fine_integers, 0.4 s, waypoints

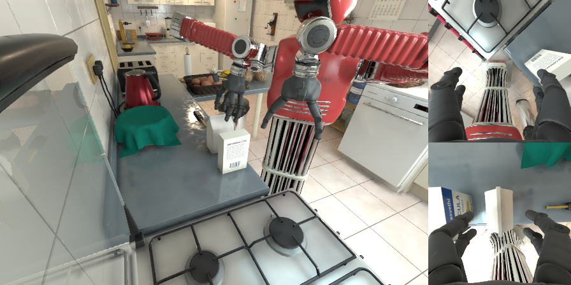R 349 -277 1028, 18 -19 -97, -72 -69 0, 89, tips 18 -52 147, 18 53 147, -18 53 147, -18 -53 147. L 470 -33 1082, 0 0 -100, 0 -100 0, 126, tips 18 74 147, 18 -74 147, -18 -74 147, -18 74 147. Camera 1019 -44 1362, -76 -32 -56, -39 92 1
34947,-27653,102839,27715,-11837,3651,8923,1843,-5214,14676,1842,5309,14681,-1842,5310,14681,-1842,-5312,14681,47023,-3258,108210,31410,12,-18,12610,1842,7400,14657,1842,-7403,14656,-1842,-7403,14656,-1842,7407,14654

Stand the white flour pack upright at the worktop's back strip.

36347,-28981,97391,27992,-11460,3660,7845,1842,-4889,14677,1842,4634,14680,-1842,4635,14679,-1842,-4635,14679,47023,-3278,108205,31413,10,-10,12610,1842,7400,14657,1842,-7402,14656,-1842,-7403,14656,-1842,7407,14654
